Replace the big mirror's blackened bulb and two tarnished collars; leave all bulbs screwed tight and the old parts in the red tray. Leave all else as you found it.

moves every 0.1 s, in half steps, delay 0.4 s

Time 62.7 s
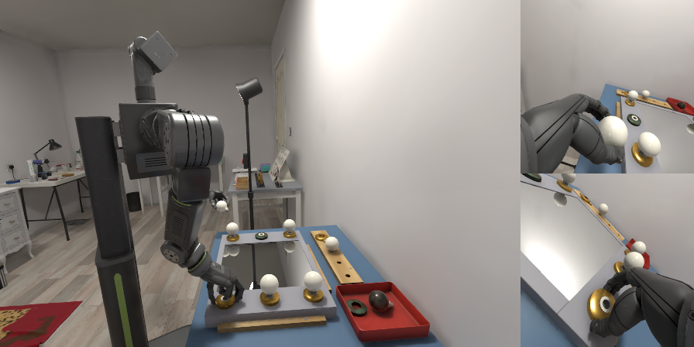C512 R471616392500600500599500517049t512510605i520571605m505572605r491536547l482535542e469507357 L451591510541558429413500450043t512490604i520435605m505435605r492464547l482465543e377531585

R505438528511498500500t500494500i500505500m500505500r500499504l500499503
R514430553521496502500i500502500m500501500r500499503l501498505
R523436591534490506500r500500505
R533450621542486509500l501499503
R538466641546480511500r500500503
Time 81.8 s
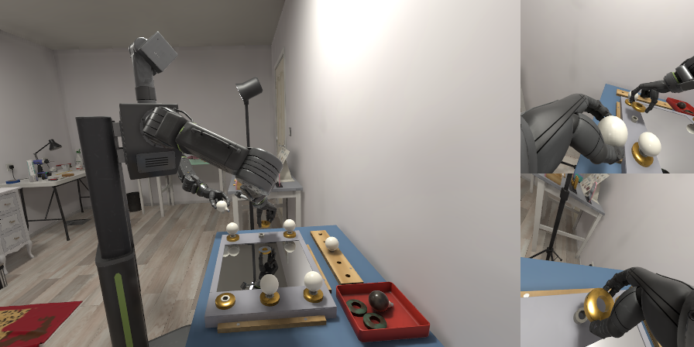C512 R498604486495600503561500579047t513509604i520570606m505569605r491536547l482535542e497530395 L451591511541558429413500450043t512490604i520434605m506435605r492464547l482465543e377532585

R496506498
hold
R499500499
hold
hold
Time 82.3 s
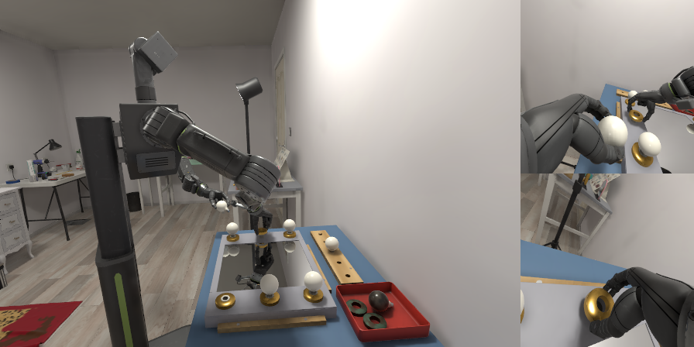C512 R495610486500600500558500581047t513509604i520570606m505569605r491536547l482535542e496535398 L451591511541558429413500450043t512490604i520434605m506435605r492464547l482465543e377532585

hold
Lt502480497m499509498
hold
R497500500
hold
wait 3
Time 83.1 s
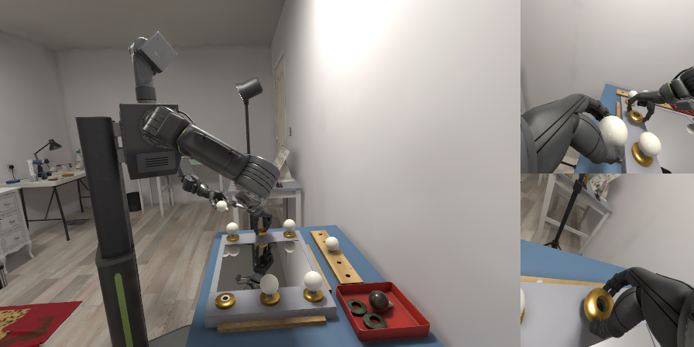C512 R495610486500600500558500581047t513509604i520570606m505569605r491536547l482535542e496536399 L451591511541558429413500450043t513490604i520434605m505435605r492464547l482465543e377532585

R503502497
R504506496
R504510496
R500512497
R499512499
R497514500
R499514499
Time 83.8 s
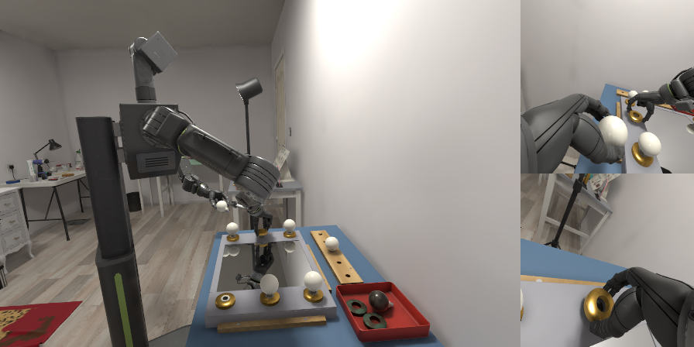C512 R496611485500600500558500581047t513509604i520570606m505569605r491536547l482535542e496536399 L451591511541558429413500450043t513490604i520434605m504435605r492464547l482465543e377532585

R499514499
R499512499
R499510499
Re503500509
R499504499
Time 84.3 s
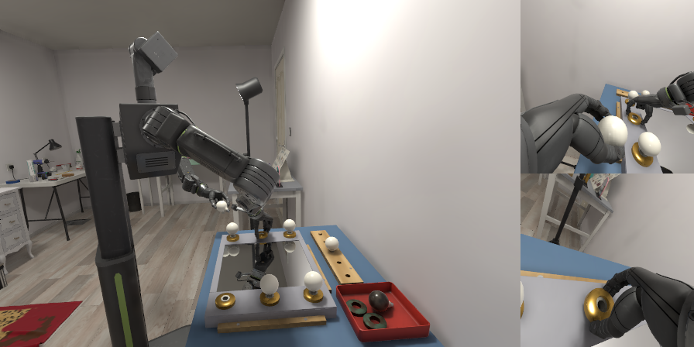C512 R496614485500600500558500581047t513509604i520569606m505568605r491536547l482535542e495537399 L451591511541558429413500450043t513490604i520434605m504435605r492464547l482465543e377532585

hold
R500500500500500500500
hold
hold
hold
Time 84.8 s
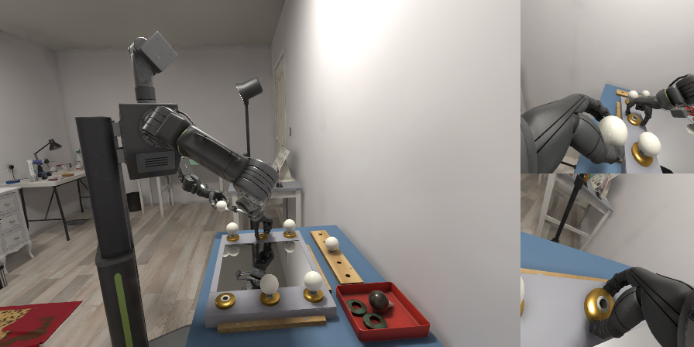C512 R496616485500600501558499581047t513509604i520569606m505568605r491536547l482535542e495537400 L451591511541558429413500450043t513490604i520434605m504435605r492464547l482465543e377532585

hold
Lt500481497
R499500499t500511499i500495499m500495499
Rt500504500i500498500m500498500
R499500499499498501500t500499500i500501500m500501500
Rt500499500i500501500
R499498499500500500500t500498500i500502500m500502500
Rt500498500i500503500m500503500
R497494500t500495500i500507500m500507500r500499501l500500501
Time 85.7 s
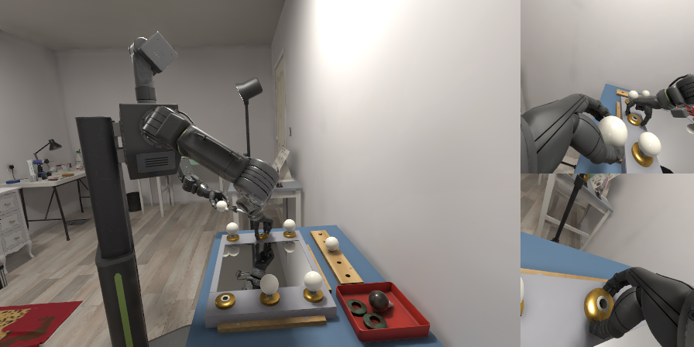C512 R496616485500600501558499581048t513508604i520570606m505568605r491536547l482535542e495537400 L451591511541558429413500450043t512490604i520434605m504435605r492464547l482465543e377532585

R500476500500502500500i500505500r500498503
R501454499500502503500t500498500i500502500m500503500r500499505l500499503
R514428495503508509500t500497500i500502500m500504500l501498505
R527410488509516519500r500500502l501499504
R559396477519530534500r500500502l500500502
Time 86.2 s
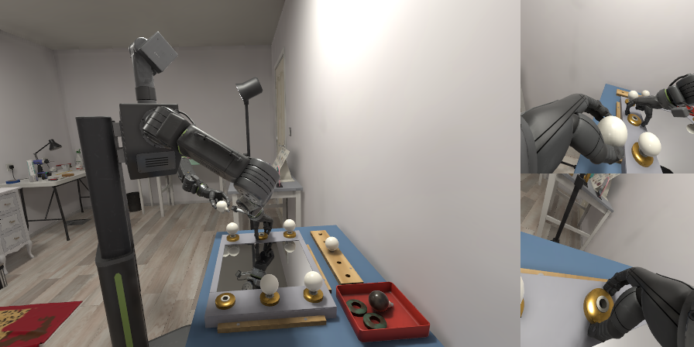C512 R496615485500600500558500582058t512504604i520575606m505574605r491535547l481535543e495537399 L451591511541558429413500450043t512490604i520434605m504435605r492464547l482465543e377532585

R586396465527542549500l500500501
R617418452538556560500r500500502l500500501
R637446444545564562500l500500501
R653470440538566549500r500500502l500500501
R656484440518560530500e503476494
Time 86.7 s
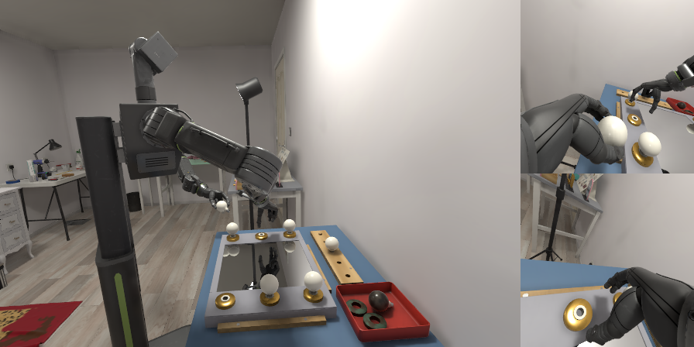C512 R504597483484598510569504572066t512500604i520578606m505579605r491534553l482534548e497526390 L451591511541558429413500450043t512490604i520434605m504435605r492464547l482465543e377532585

R653496446480548508500e522480529
R645504452446534493500e540484565
R635516459424522487500
R624528465420514485500
R601540470432510487500
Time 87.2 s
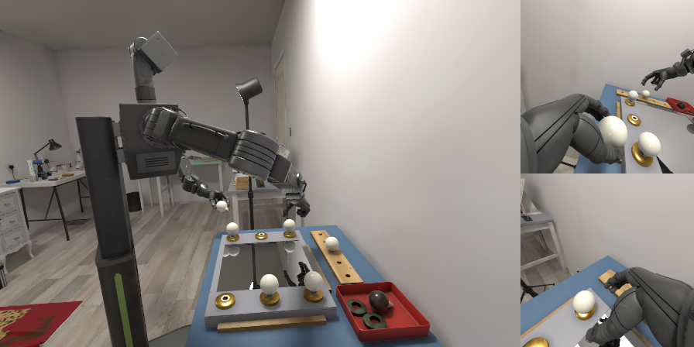C512 R534589472466585540590518539066t512500604i520578606m505579605r491534555l481534549e496517384 L451591510541558429413500450043t512490604i520434605m504435605r492464547l482465543e377531585

R578550475451506492500
R551550481470504495500
R533544488483502497500
R517532492
R509520495
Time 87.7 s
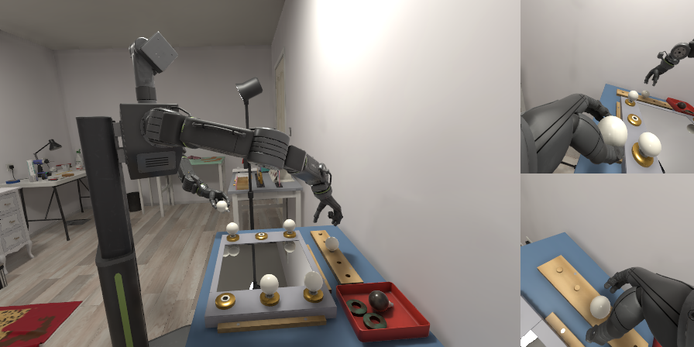C512 R560596463475597499595524518066t512500604i520578606m505579605r491534555l481534549e504518404 L451591511541558429413500450043t512490604i520434605m504435605r492464547l482465543e377532585

R503512497 Lt502481497i499510498
hold
hold
hold
hold
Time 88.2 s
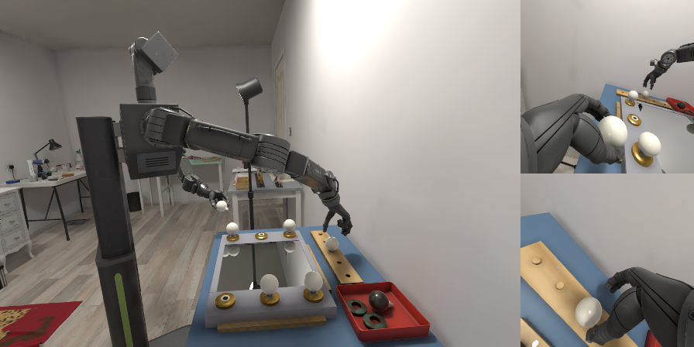C512 R565602461476597492596525515066t512500604i520578606m505579605r491534555l481534549e505522411 L451591510541558429413500450043t512490604i520434605m504435605r492464547l482465543e377532585

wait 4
R492518497t500502500i499501500m500499500l501499501
R486540497t500506501i499499500m500497500l501499500
R482552495t500502500i500499500l501499501
R485548495t500505500i500494500m500494500
R487534495t500509499i500490499m500490500
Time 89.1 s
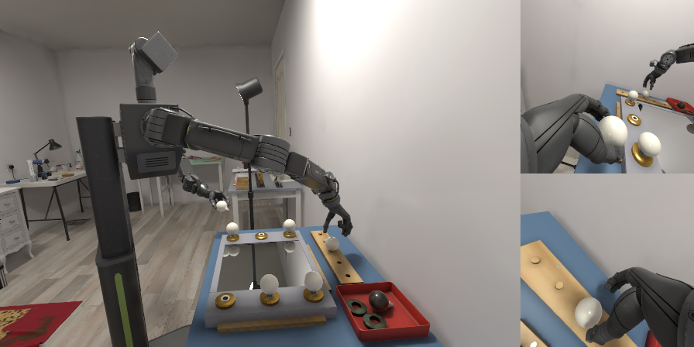C512 R565603461477597492596524515066t512500604i520578606m505579605r491534555l481534549e505522411 L451591511541558429413500450043t512490604i520434605m504435605r492464547l482465543e377532585

R492522497t500510500i500490500m500488500
R493512498t500510500i500490500m500495500
Rt500499500i500495500m501500500
Rt500506500i500498500m500498500l500501499
R499500499t501513498i499496499m500493498r500500498l500500498
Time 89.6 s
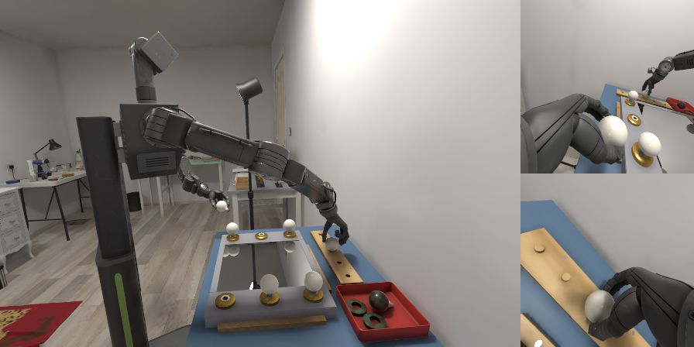C512 R562612460477597492596524515049t513509604i520570605m505570605r491534555l482532550e503527413 L451591511541558429413500450043t512490604i520434605m504435605r492464547l482465543e377532585

Rt502520497i499493499m500491498
Ri499492499r500500498l501500498
R497486500t501519497i499490499m500490498r500500498l501501498e504488502 L511500495503498503500
R497462500r500500498 L534502487508496512500e540514492
R480446491500486500500r500500498l500500498 L570506472515492522500e587524484
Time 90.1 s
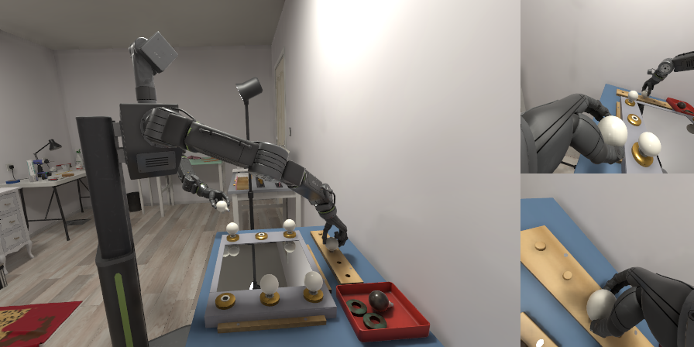C512 R562613460477597492596524515043t513511604i520567605m505567605r491534554l482533549e503528413 L451591511541558429413500450043t512490604i520434605m504435605r492464547l482465543e377532585

R451448478500462500500 L606510457523490536500e649520468
R413460461500432503500r500500498l500500498 L633514442530486549500e708500445
R387472448500406503500 L647516434534484562500e738474416
R370476439498390504500 L643520430535482572500e736452385
R364480436498382504500r500501498l500501498 L629520429535482580500e715438358
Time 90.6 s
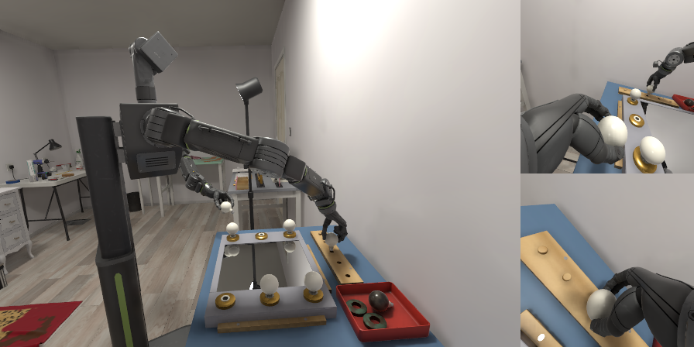C512 R561608460477597491595524519042t513511605i520567605m505566605r492534551l482533546e504524411 L458592508538564433415496448043t513490604i520434605m504435605r492464547l482465543e382533584

R364478436498380504500 L603520432529480583500e673448346
R366480438500380503500 L575516439522480578500e625472350
R370478439500380503500 L548514449514484567500e575508370
R375480439499380501500r500501499l500501500 L528512462509488553500e542528396
R384480439497380503500 L512512475503490538500e522530424
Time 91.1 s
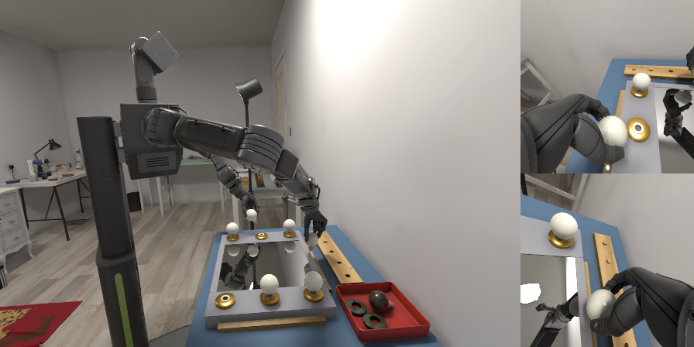C512 R535602447490596476554526580042t513511605i520567605m505566605r492535549l482534543e496514383 L489598495503590457432470433043t513490604i520434605m504435605r492464547l482465543e435527559

R392480440497380503500 L505510485502492526500
R401478440499380501500 L500506492501496516500
R408480438499378501500 Lt500481497m501510497
R414480439499380501500
R418480437499380501500
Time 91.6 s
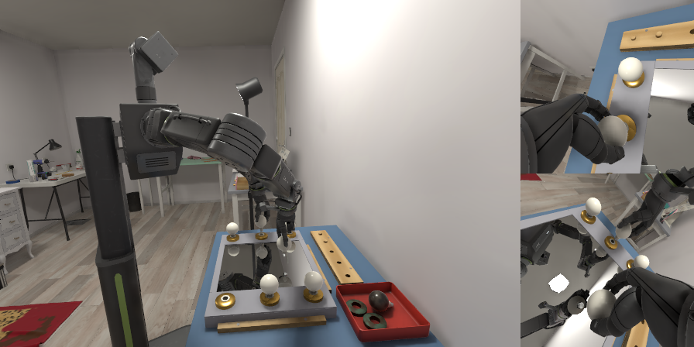C512 R513598435510596474482527594042t513511605i520567605m505566605r492536548l482535543e487510370 L495601487473588462453453425043t513490604i520434605m504435605r492464547l482465543e445529540

R426480440499388501500
R438482446499400501500
R450484456499420501500
R463488467499440501500 L499500501
R474492478499458501500
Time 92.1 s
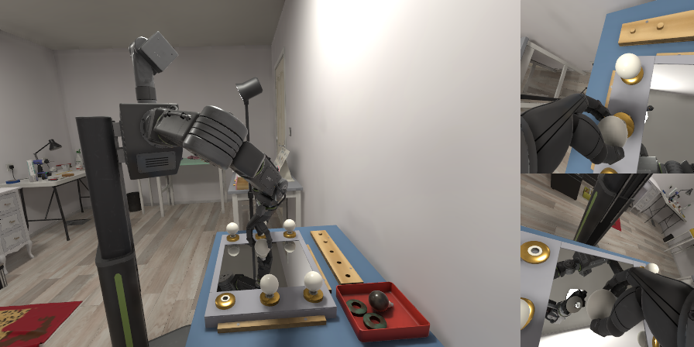C512 R495594422527596491416528547042t513511605i520567605m505566605r492536548l482535543e478507362 L495601486469587462456451425043t512490604i520435605m505435605r492464547l482465543e446530536

R483494485500472500500
R489496491500484500500
hold
hold
hold
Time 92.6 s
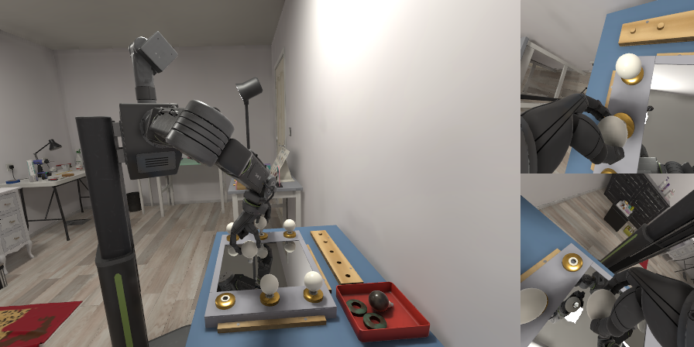C512 R487591415528596505404528501042t513511605i520567605m505566605r492536548l482535543e472505358 L495602486469587462456451424043t512490604i520435605m505435605r492464547l482465543e446530536

hold
R485502481499486501500 Lt502481497i499509499
R473508463499470501500
R456514437497452503500
R447518421496440501500e450486473 Le500502497
R443520414496436501500
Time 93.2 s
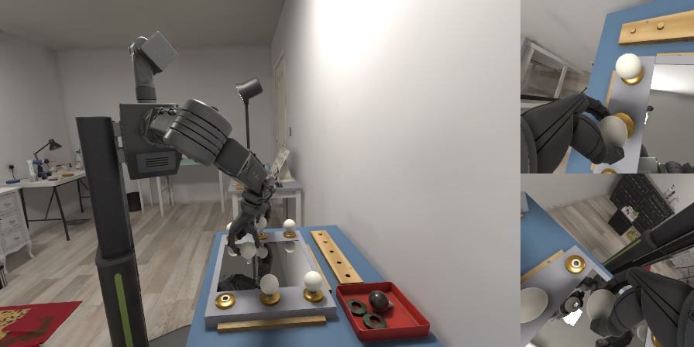C512 R486591414528596506404528496042t513511605i520567605m505566605r492536548l482535543e472504358 L495602486469587462456451424043t512490604i520435605m505435605r492464547l482465543e446530536

R445520420496438501500
R453520434497450503500
R463520450497462503500
R477524467497476500500
R486528480499486499500
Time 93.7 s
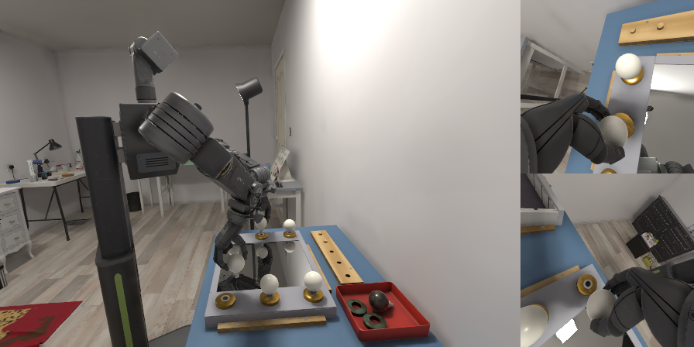C512 R476595398522596515414527457042t513511605i520567605m505566605r492536548l482535543e462501352 L495602486469587462456451424043t513490604i520435605m505435605r492464547l482465543e446530536

R492528491499492499500 L497506500
R496524498500502500500 L497514500500504500500
R496520501500528500500 L499518499500528500500
R497514503500558500500 L501516499500556500500
R496510504500580500500 L503510497500578500500e497510491
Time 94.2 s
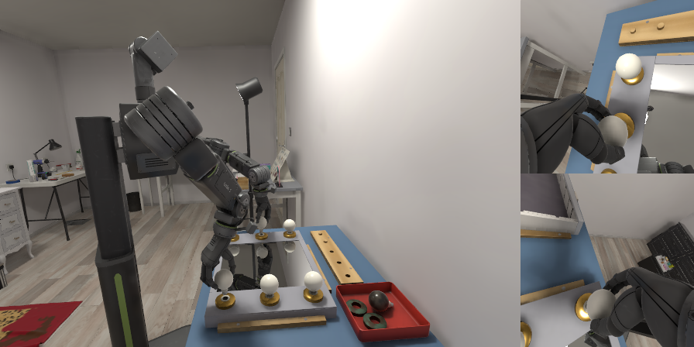C512 R471600391519597517423525441042t513511605i520567605m505566605r492536548l482535543e460500352 L495602486469587462456451424043t513490604i520435605m505435605r492464547l482465543e446530536

R496506504500584500500 L502504496499582499500e500506494
R496502501500560500500 L499502496500560500500
R497500500500532500500 L497502497
hold
Rt504520497m500492499r500501499
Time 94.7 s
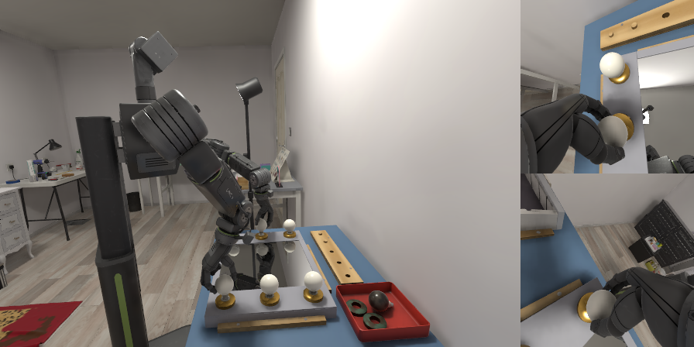C512 R471604391523597511409525467042t512511605i520566605m505565605r492536548l482535543e462501352 L496605486459587473435451442043t512490604i520435605m505435605r492464547l482465543e445531535

hold
hold
R497502500500522500500 L497502497499528499500e496514498
R496502501500544500500 L497502494499556499500
R496502501500572500500 L497502491499592499500t502480497m499509498e494514497
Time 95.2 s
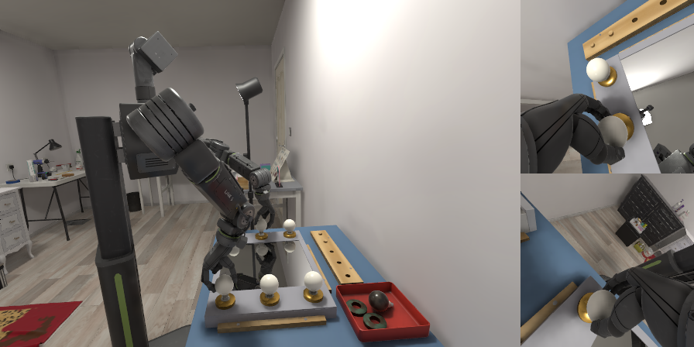C512 R471604391525597506404525486042t512510605i520566605m505565605r492536547l482535543e460500352 L496605486454587482425451456043t512490604i520435605m505435605r492464547l482465543e446532534

R496502501500590500500 L496502490501616499500e494512494
R497502503500600500500 L495502489501630499500e493518493
R497502503500606500500 L493502490500636500500e494516494
R497502503500606500500 L492502491500636500500e494512497
R499502501500608500500 L490502493499638499500e493514498
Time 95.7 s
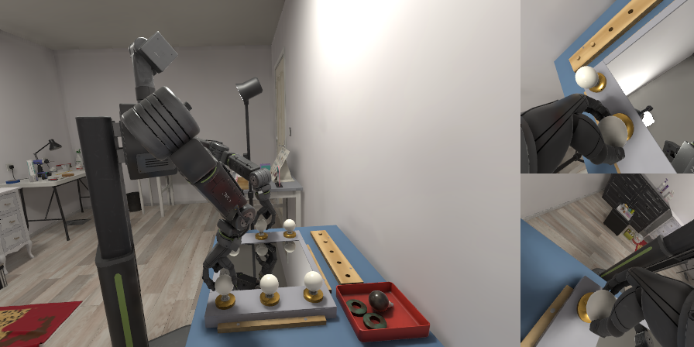C512 R471604391526597499404525512042t512510605i520565605m505565605r492537547l482535543e459500351 L496605486451587498414451484043t513490604i520435605m505435605r492464547l482465543e445533534

R499502501500606500500 L487502495499638499500
R499502501499606499500 L486502497499638499500
R499502501499606499500e480484497 L484502498500638500500
R500502500500606500500t505521496m500492498 L486502500500636500500e497506500
R500502500501608499500 L486502503500638500500e497508500
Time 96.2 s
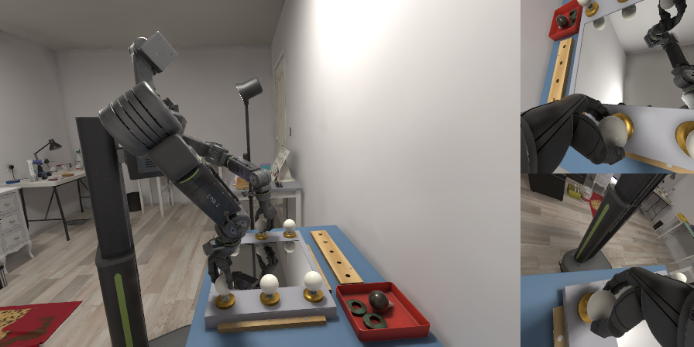C512 R471604392517597480444526579042t511510604i520565605m505565605r492537547l482535543e450497349 L496605485476587543446451568043t513490604i520435605m504436605r492464547l482465543e444536534

R499502499501606499500e448512492 L486502505499636501500
R499500499501606499500 L487502507500638500500
R499502499500606500500 L490502510500638500500
R499502499500608500500t504518497m500490498 L491502511500638500500
R499502501500606500500e370582511 L494502511501634501500t500480497i500508499m500508498
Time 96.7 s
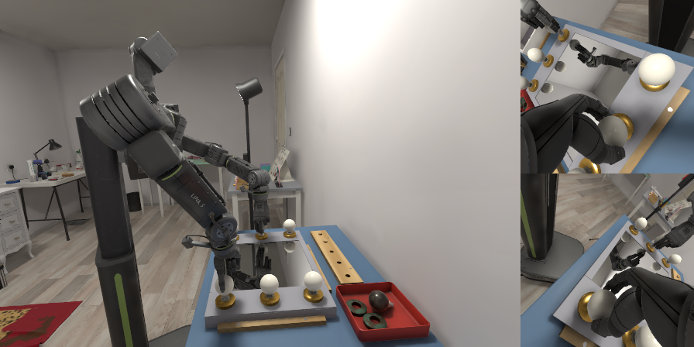C512 R471604392501596474508526596042t512511604i520566605m505566605r492537547l482535543e446495348 L495605485518587546519451585043t513490604i520435605m504435605r492464547l482465543e443536534

R499502501500598500500e403568518 L494502511501622501500
R499502499499586499500e456530509 L498502510501610501500
R499502499499578499500e533482494 L498502510500600503500
R499502499499572499500e584456486 L500502508499592501500
R497502500500562500500e598450487 L501502507500580500500
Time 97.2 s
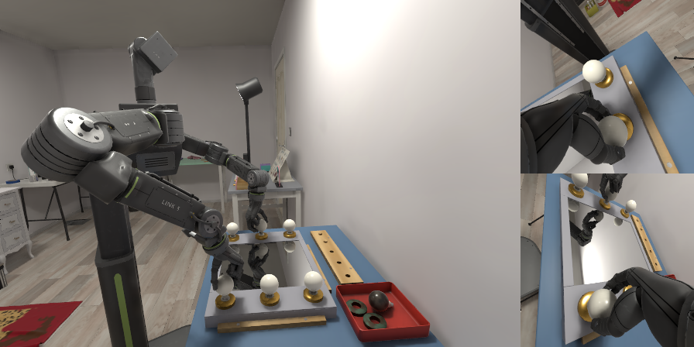C512 R472604391481597482576526559042t512512604i520568605m504567605r492537547l482535543e418509348 L495605485549587506584451523043t513490604i520435605m504435605r492464547l482465543e444534535

R497502500501542499500e568472496 L500502506500554500500
R496502501500522500500
R496502501500508500500t501518497i499489499m501490498 L499502501501510501500
hold
hold
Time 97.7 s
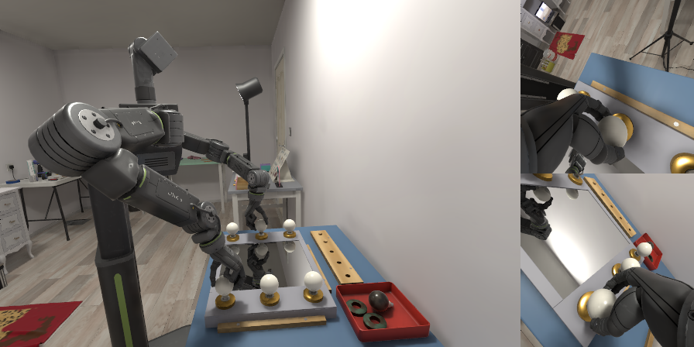C512 R472604391476597492595526519042t514512604i520567605m505567605r492537547l482535543e426505346 L495605486544587477582451472043t512490604i520435605m504435605r492464547l482465543e445532536

R499498501 L499498501500500500500
hold
hold
hold
L497500500
L497498500
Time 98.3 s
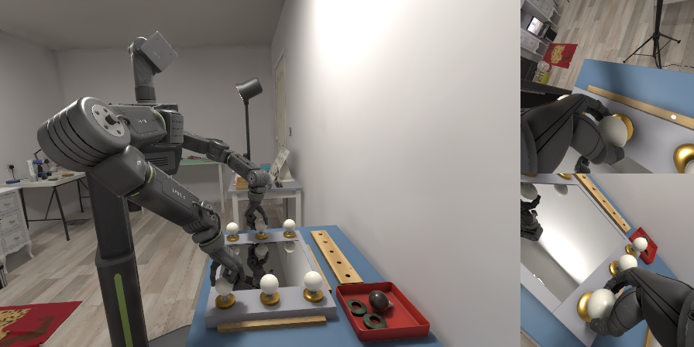C512 R472604391475597493596525513042t513512604i520567605m505567605r492537547l482535543e430503346 L495605486542587474580451465043t512490604i520435605m504435605r492464547l482465543e446531536

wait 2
Rt500519497
Rt500512498i499493499m500494499 L499500501t501487499i499506499m501506499
R496500501t500503500i500498500m500499500 L497502500t500497500i500501500m500502500
R494502503500494500500t501499500i500501500m500501500 L497504500500492500500t500501500i500499500m500499500
R494502503500470503500t501499500i500502500m500501500 L497502497500466500500t500501500i500499500
R496502504498438504500t501498500i500502500m500502500 L496502496500430500500t500501500i500498500m500498500
R496500504496406507500t500497500i500502500m500502500 L496498493500394500500t500502500i500497500m500497500
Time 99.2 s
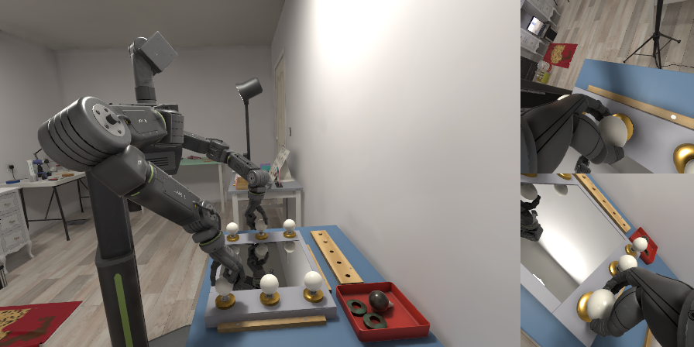C512 R472604391475597493596525513043t513511604i520567605m505567605r492537547l482535543e430503346 L495605486542587474580451465043t512490604i520434605m505434605r492464547l482465543e445531536

R496498504493384507500t500494500i500506500m500506500r500500501l500500501 L497498491500368500500t501505500i500493500m500493500r500500501l500500501
R493498504493372507500t499495500i500504500r500498505l500498504 L499496490500356500500r500503503l501502502e494516494
R491498505491368505500m500503500r500499503l500499503 L500496492500350500500t501502500r500501504l500502504e494514494
R491500505490368504500r500498505l501498504 L502496493500350500500m501498500r500501503l500501503
R489500505489368503500r500500503l501499503 L504496493500350500500t500499500r500500505l500500502
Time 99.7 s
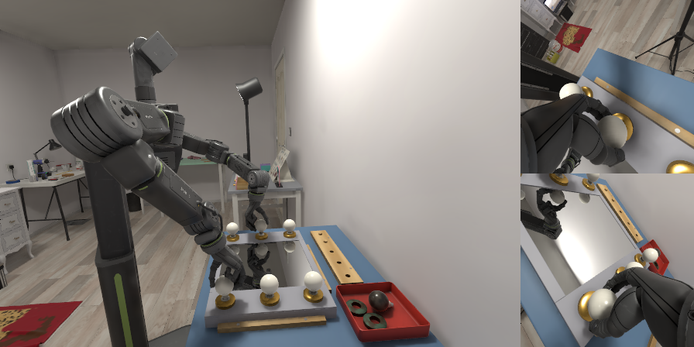C512 R472604391477596483584528546049t513508604i520570606m505570605r492537547l482535543e443495347 L495605485549587493587451501049t512493604i521431605m505431605r492464547l482465543e444534535

R489500503490368501500l501499503 L506496494499350499500i499500500l500500503
R489500503490366498500r500500502 L507498496499350499500r500500504l500500502e496512496
R489500500492366497500l500500501 L507498499499348499500
R490500498492366494500 L507498502499348499500r500500501l501500501
R490500496493366493500r500499501 L506498503499348499500
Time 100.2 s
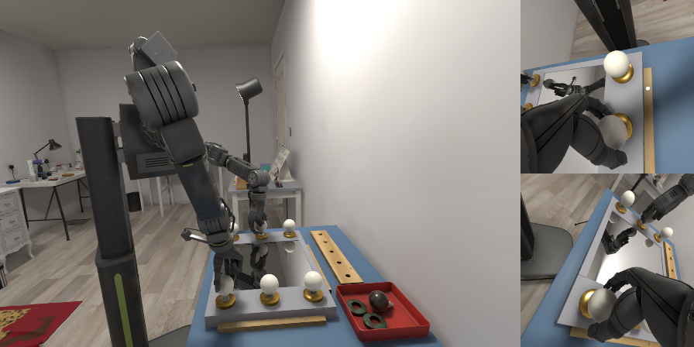C512 R471604391498593465519535592057t513504604i520574606m505574605r492534553l482533548e462488354 L495605485533587537548451573058t513496604i521426605m505426605r492466552l482467547e443536534

R490500496495366491500 L506498506499350499500e500502497
R492500494497366491500 L506498506500350500500l500500501e503494497
R493500493497372491500t500504500i500497500m500496500 L504498507500350500500e504492499
R496500493499388493500t500510500i500491500m500491500e529502530 L503500509500350500500e506488500
R497498494500412494500t500502500i499500500m500499500e519500520 L500498511500350497500e508484503
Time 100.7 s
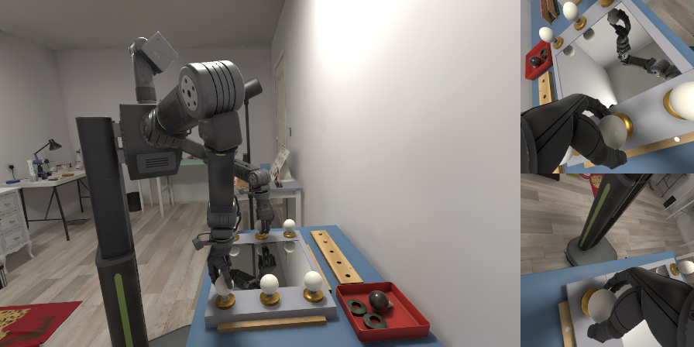C512 R471604391536590477431542559057t513504604i520574606m505574605r492534555l482533550e481485367 L495605485478587543449452571057t513496604i520426605m506426605r492466556l482467549e442540534

R496498496502448496500t500508500i500497500m500497499r500500499 L498498513501350499500e508484503
R496498498501476499500t500513498i499495499m500494498r500500498l500500498 L494498511501348499500e510482502
Rt501519497i500490499m500490498r500500497l501500498 L493498510500348500500e514472500
Rm500492499 L491498508501350499500e517464500
Rt501520497i500491499m500491499r500500498l501501498 L490498507500350500500e518460499
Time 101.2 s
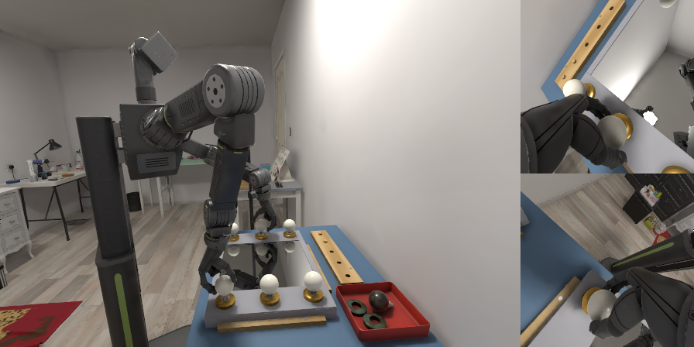C512 R471604391546588512412547490048t513509605i520570606m505570606r492534555l482533550e487485373 L496605486451587500413452487057t513496604i520426605m506426605r492466556l482467550e443537534

Rr500500498 L489498505500356500500t500496500i500504500m500504500e514470497
Rt500520497i499492499m500491498r500500498l500500498 L489498505500372500500t500490500i500509500m500510500e510482496
Rr500500498l500500498 L491498503501400501500t500497500i500501500m500501500e506490494
L493500501501438501500t500492500i500503500m500503500r500500499l500500499
Rr500500498l500500498 Lt501486499i500506500m500505499r500500497l500500498
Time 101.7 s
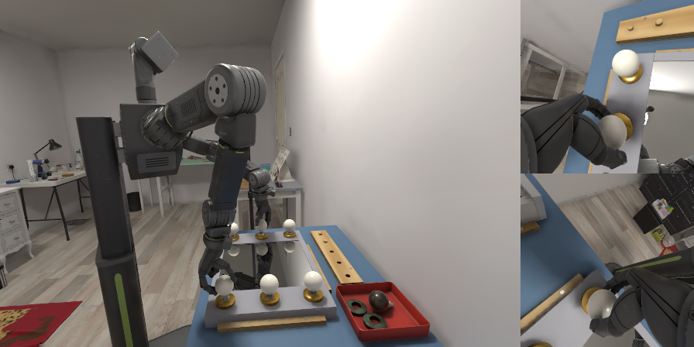C512 R471604391545588515413547485043t513511604i520567605m505567605r492534552l483533547e487485373 L495605486473587460463452420057t512496604i520426605m506426605r492466556l482467550e445532535

Lt502481497i500509499m499509498l501500498
Ll501500498
Rr499501499l500501499 Lt502481496i499509498m500509498r500500498l501499498
L497498503i499509499r500500498
R496498501500520500500 L499498501500520500500t502481497r500500498l500500498
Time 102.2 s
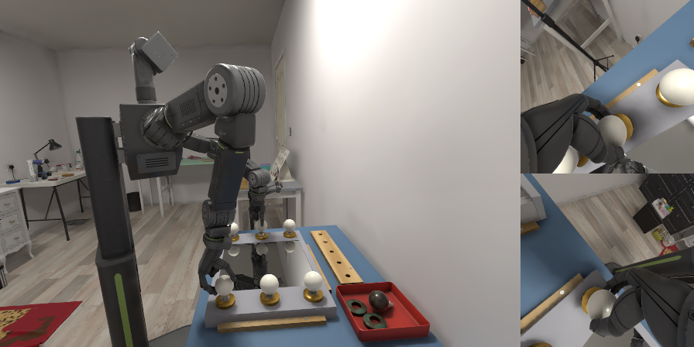C512 R471604391546588515413548485043t513511605i520567605m505567605r492533549l482533545e487485373 L495605486504588452521452415045t512489605i520432605m506432605r492466554l482467549e446530535

R496498504499548499500 L501498501500546500500r500500498l500500498
R496498507499584499500r500501499l500501500 L503498500500582500500e500498497
R496498510499614499500 L504498499500610497500r500500498l500500498e497508497
R498500510500632500500 L506498497500630497500
R500500511501640499500 L506498494499638499500e494514497
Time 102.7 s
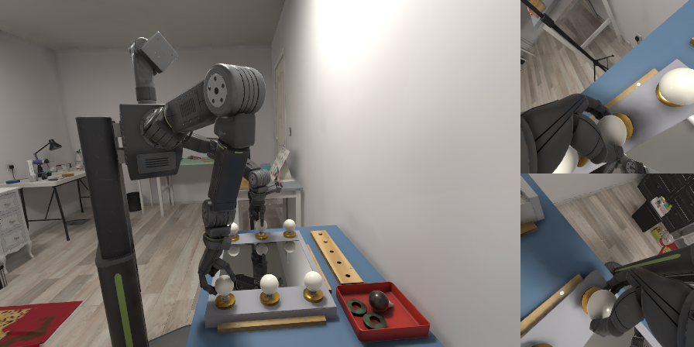C512 R471604391546588512413548490043t513511605i520567605m505567605r491534548l482534543e487485373 L495605486501588452517452414043t512489604i520433605m505433605r492466551l482466546e446530535

R503500511501642499500 L504498493500640500500r500499499l500499499e496514496
R504500510501644499500t503519497r500501500 L503498492500640500500e493520496
R507500507500644500500 L500498492501640499500e492522497
R507500504500644500500 L499498490499640499500
R508500503500644500500 L496498490499640499500r499499499e493518498
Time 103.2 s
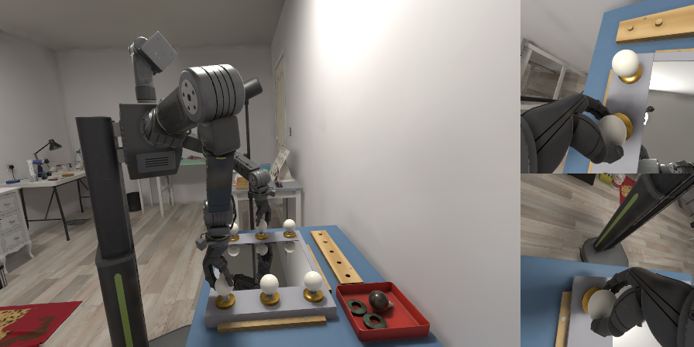C512 R471604391540587472435548559043t512511605i520567605m505568605r491535547l482535543e478487363 L495605486465587466447452430043t512488604i520433605m505433605r492466549l482466544e446530535

R508498500500644497500 L493498490499640499500e496510498
R509498497500644497500 L492498491499640499500e493516498
R506500494500644497500 L490498493500640500500e496510498
R504500493501644499500 L489498494500640500500e496510498
R503500492501644499500 L487498495500640500500e494512497
